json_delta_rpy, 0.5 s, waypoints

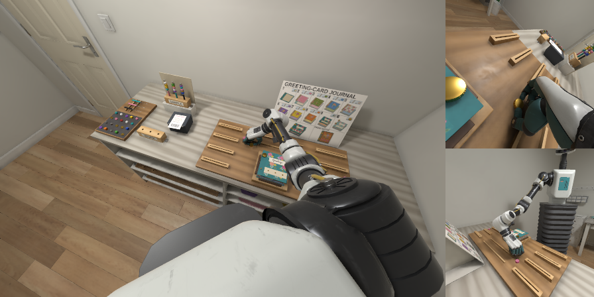R 457 -406 22, 1 1 -100, 50 87 1, 9, tips 18 29 106, 18 63 107, 6 43 72, -10 40 63, -21 39 57. Base. Head -25 55. Camera 58 -36 733, 52 -24 -82, -42 -91 0

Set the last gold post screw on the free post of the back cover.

{"arm": {"position": {"x": -10.3, "y": 22.5, "z": 57.4}, "rotation": {"roll": -0.6, "pitch": -1.0, "yaw": 13.5}, "grip": 0.00, "thumb": {"thumb_x": 0.0, "thumb_y": 9.0, "thumb_z": -3.0}, "index": {"index_x": 1.0, "index_y": -10.0, "index_z": -3.0}, "middle": {"middle_x": 0.0, "middle_y": 0.0, "middle_z": -5.7}, "ring": {"ring_x": 0.1, "ring_y": 0.0, "ring_z": -4.7}, "little": {"little_x": 0.2, "little_y": 0.3, "little_z": -4.4}}}
